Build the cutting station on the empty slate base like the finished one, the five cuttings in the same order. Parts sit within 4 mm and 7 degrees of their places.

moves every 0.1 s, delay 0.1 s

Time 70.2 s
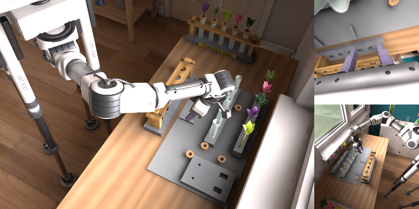C553 R537741419471595515453499412047e469669380

R554491511492500483500e521493520
R551491510492501484500e520494520
R540493508493501487500e515495516
R526496505495500491500e510497511
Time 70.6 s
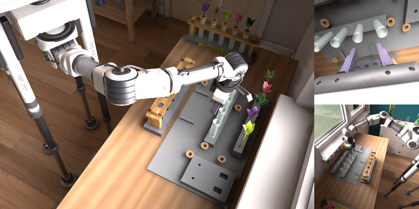C553 R560737423494600503452500412047e479666389

R513498502
hold
hold
hold
hold
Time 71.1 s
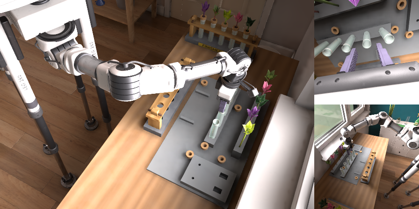C553 R565736424500600500453499412047e481666392

R500507500500500500496
R500515499
R500520499
R500521499
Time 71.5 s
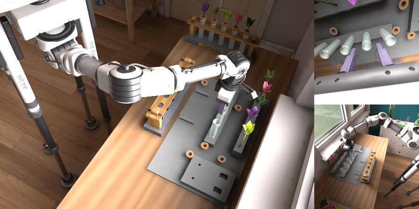C553 R565740424499600500453499412043e482667392

R500519500e502506500
R500514500
R500507500
hold
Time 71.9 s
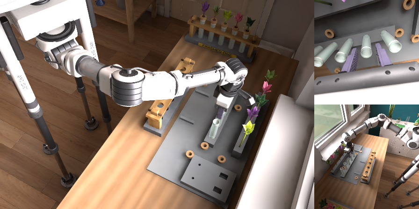C553 R565747423500600500453499412043e483671391

hold
R500500500499500500496
hold
hold
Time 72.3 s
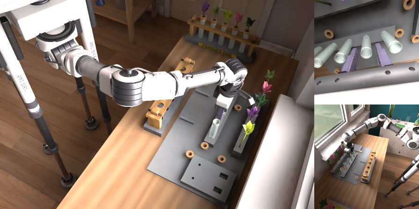C553 R565747423500600499453499412043e483671392

hold
hold
hold
hold
R500500500500500500496
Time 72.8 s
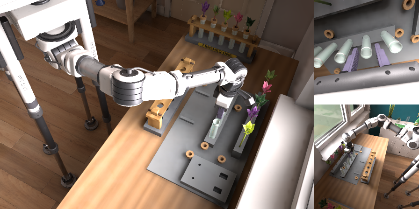C553 R565747423500600499453499412039e483671392

hold
R500500500500500500496
hold
R500500500500500500496
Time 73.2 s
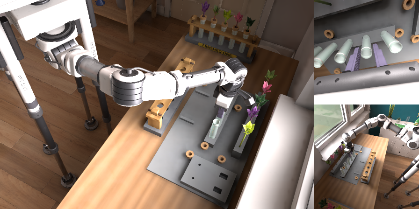C553 R565747423500600499453499412031e483671392

hold
R500500500500500500496
hold
R500500500500500500496
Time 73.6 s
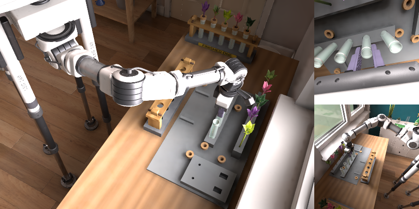C553 R565747423500600499453499412024e483671392

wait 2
R500499500
R500494500
R500488500
R500481500
R500476500
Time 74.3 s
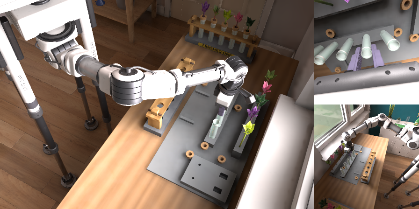C553 R565744423500600499453499412024e482670392

R500479500
R500486500
R500493500e498494501
Re499496501
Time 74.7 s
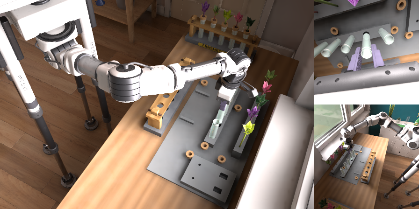C553 R565736423500600499453499412024e481667392

hold
hold
R495493503e496501496
R488484508e492500492
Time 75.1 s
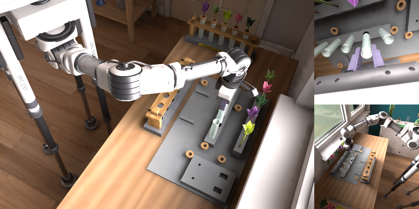C553 R565736423500600499453499412024e481666392

R481475516e490499491
R475471525e491498492
R473473532e494502494
R473478537
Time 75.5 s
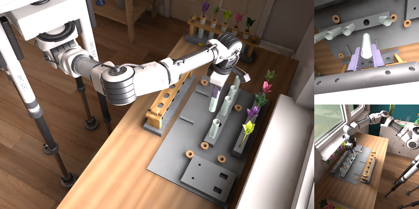C553 R556725432500600499452499412024e478665389

R474484542
R475488545501499501500
R476493546e511504508
R477496546e514507510
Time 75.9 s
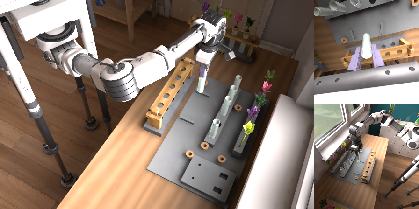C553 R546719448500600499453499412024e478663390

R478497544e514500515
R479497543500499500500e512494517
R480497541e512494518
R482499537e512495518
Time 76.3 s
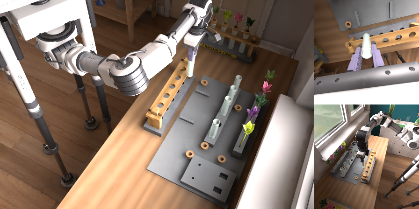C553 R536717470500600499454499411024e484663396

R487503527e510498514
R492506516e507502508
R497505507e503502503
Re501500501
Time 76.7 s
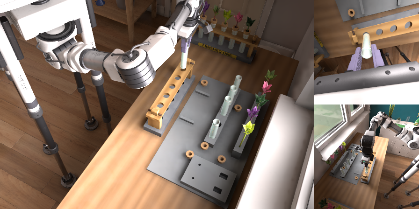C553 R531718480500600499454499411024e488663402

hold
hold
R500504499
R500508499
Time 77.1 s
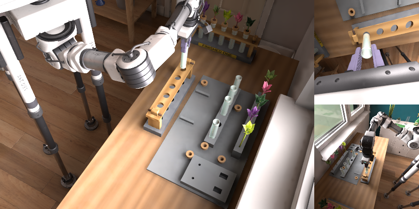C553 R531719480500600499454499411024e488663402

R500510499
R500511500
R500517500
R500525500
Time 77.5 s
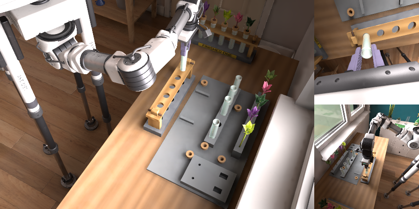C553 R531724480500600499454499411024e489665401

R500533500e504513499
R500536500e504513500
R500531500e504513500
R500523500
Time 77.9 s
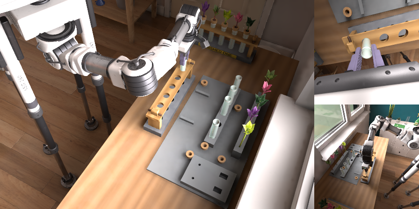C553 R531738480499600499454499411024e490670401

R500515500
R500511500
R500509500
R500509500
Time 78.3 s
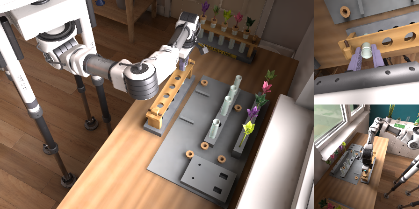C553 R531744480500600499454499411024e491674401

R500506500
hold
hold
R500502500500500500514
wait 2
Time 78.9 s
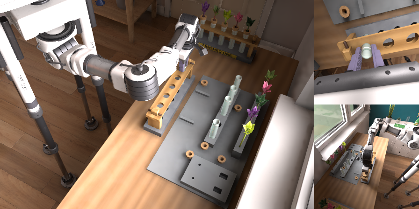C553 R531746480500600499454499411024e492676401

hold
hold
hold
R500494499
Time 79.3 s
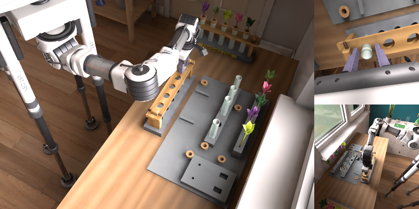C553 R531747480500600499454499411038e492676401

R500485499
R507479493500500500510e495488498
R519478482e493489495
R529484471e492496491
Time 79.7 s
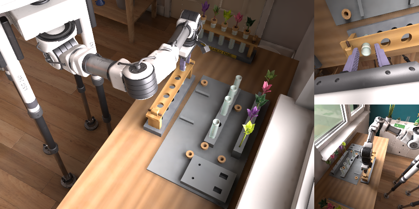C553 R533740478500600499454499411038e491673400

R534492465e494502491
R537497463500501500500e496504493
R537499462e498506495
R537500462e499506497
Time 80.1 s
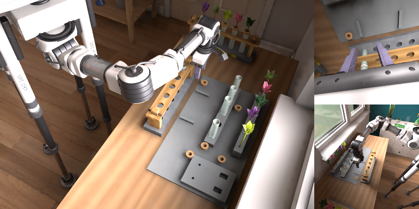C553 R548736463499600500453499412048e488673397

R537500462e501506499
R537500462e503506502
R536500463500501499500e505506504
R531500469e506505506
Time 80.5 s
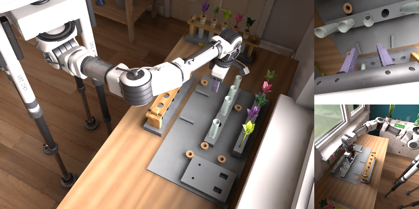C553 R563736446499600500453499412048e488676396

R523500478
R513500487
hold
R501500499
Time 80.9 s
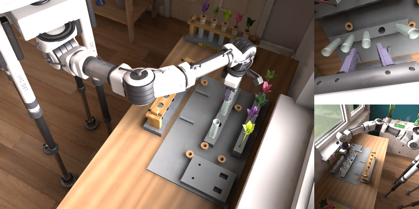C553 R572736437500600500453500412048e491678398

hold
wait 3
R500500501
hold
hold
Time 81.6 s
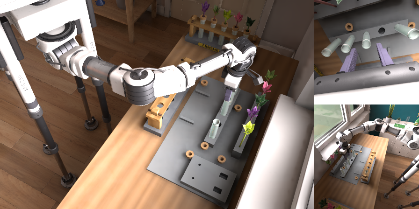C553 R572736437500600500453500412048e491678398

hold
R500506500500500500496
R500514500
R500520500
R501521500
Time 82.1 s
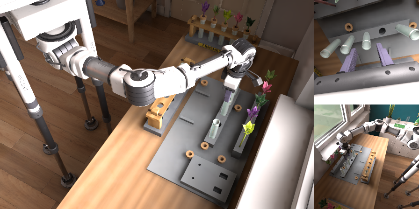C553 R572739437500600500453500412048e491679398

R501517500
R500513500
hold
R500502500
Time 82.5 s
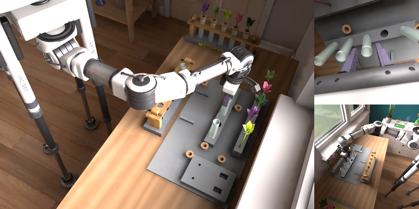C553 R572746437500600500453500412044e491684398

Re501497501
R500500500500500500496
hold
hold
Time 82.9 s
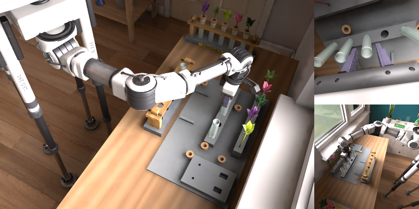C553 R572747437500600500453500412044e491683398

hold
hold
R500500500500500501496
hold
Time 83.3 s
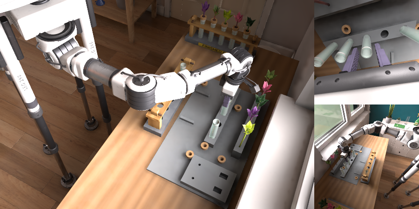C553 R572747437500600500453500412040e491683398

R500500500500500500496
R500500500
R500500500500500500496
hold
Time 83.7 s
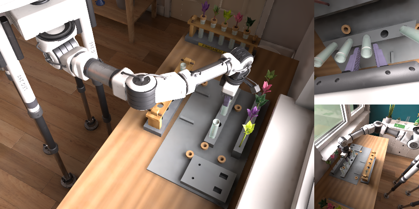C553 R572747437500600500453499412032e491683398

R500500500500500500496
R500500500
R500500500500500500496
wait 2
R500497500
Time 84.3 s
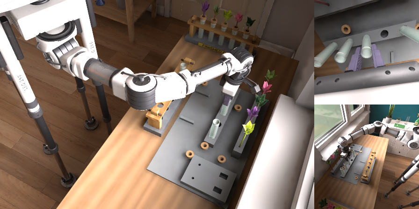C553 R572747437499600500453499412024e491683398

R500492500
R500484500
R500478500
R500477500
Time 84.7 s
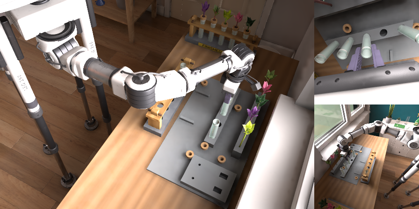C553 R572744437499600500453499412024e491682398

R500482500e499489502
R500490500e499491502
R500496500
hold
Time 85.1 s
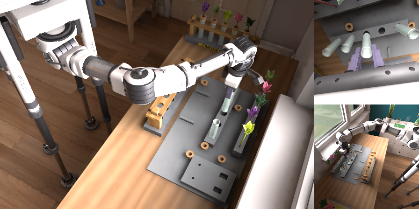C553 R572736437499600500453499412024e491678399

hold
R493493504
R486485508
R477476512
R469470516
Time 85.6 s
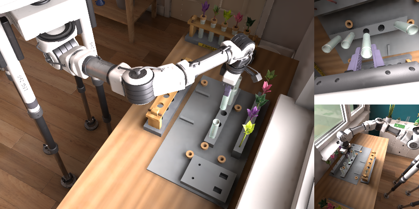C553 R569733439500600499453499412024e489676398

R464469520e484478490
R461471522e485477492
R460475524e486481493
R459481526e488485495
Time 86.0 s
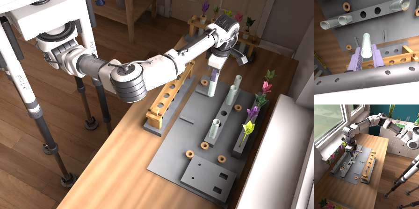C553 R557722446500600499453499412024e483667393

R457489529500499501500e490488496
R457496529e496500496
R460501529e501510496
R464504526
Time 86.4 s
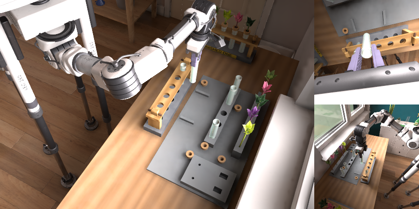C553 R539715458500600499453499412024e479662391

R474506519501499501500
R485508511
R493506505
R498503502
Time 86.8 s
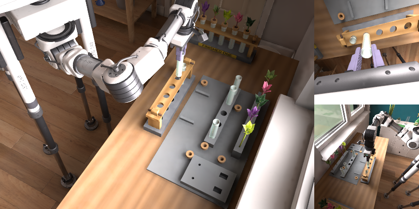C553 R525717468499600500454499411024e480665391

hold
hold
R501504500
R501509500
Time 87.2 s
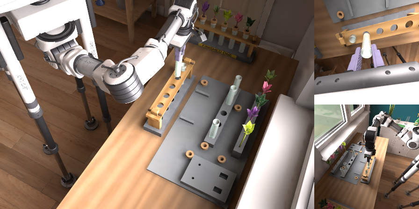C553 R524718468499600500454499411024e480665391

R500510500
R500511500
R500516500
R500523500
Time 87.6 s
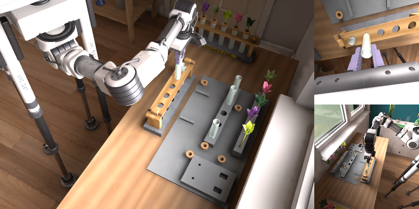C553 R525723468499600500454500411024e480667391

R500532500e503512498
R500536500e503513498
R500533501e503514498
R500526500
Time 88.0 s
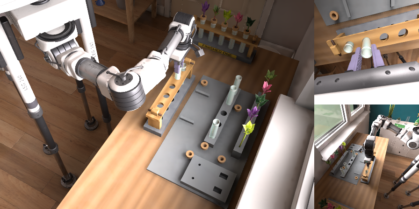C553 R525735468499600500454499411024e482673390

R500517500
R500511500
R500509500
R500509500
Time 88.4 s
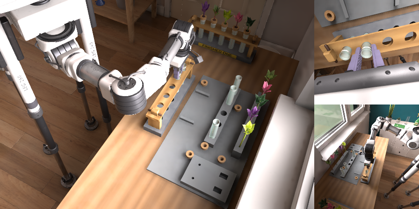C553 R525744469499600500454499411024e483677390

R500506500
hold
hold
R500502500500500500514
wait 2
